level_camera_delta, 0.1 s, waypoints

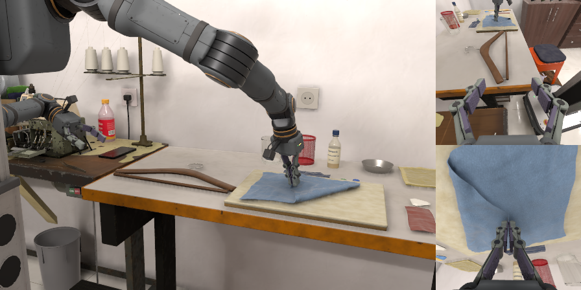R 222 363 1072, 24 95 20, -71 3 70, 1. L -406 302 1248, 81 47 -36, -41 0 -91, 90. Camera 408, 0 24 97, 100 -1 0

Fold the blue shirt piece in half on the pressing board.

R483474505471479471499 L500500500500499500500
